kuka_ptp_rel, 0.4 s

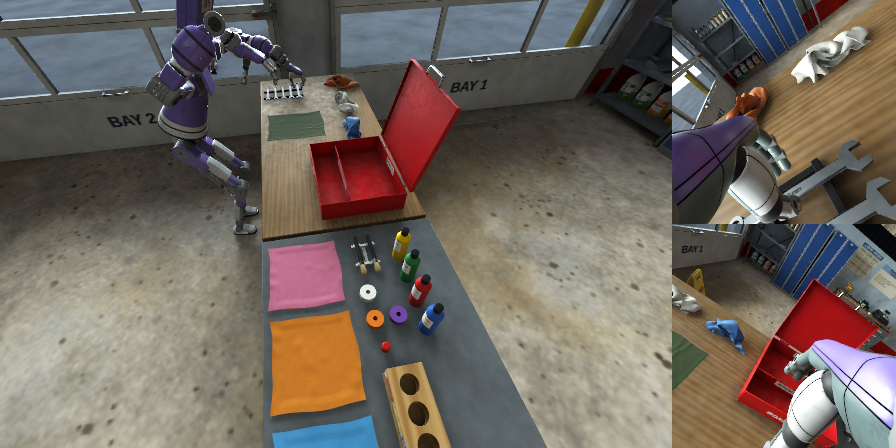R joints 32 106 35 98 104 -90 17, 410 -413 1265, 0 0 -100, 100 0 0, 96, tips 15 -12 123, 21 106 124, 4 106 125, -13 107 122. L joints 109 73 -93 108 55 -53 51, 537 334 913, 0 0 -100, -100 -7 0, 32, tips 15 -24 125, 21 -70 125, 4 -70 125, -12 -71 122. Torso joints 416. Base. Camera 578 -1569 1734, 6 64 -76, 99 -12 -2

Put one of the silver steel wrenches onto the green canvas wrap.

L: PTP_REL {A1 -1.27, A2 -0.24, A3 -0.28, A4 -0.39, A5 -1.30, A6 1.15, A7 0.82}
L: GRIP(31.8)
L: SET_middle({middle_x 0.0, middle_y 0.9, middle_z 0.0})
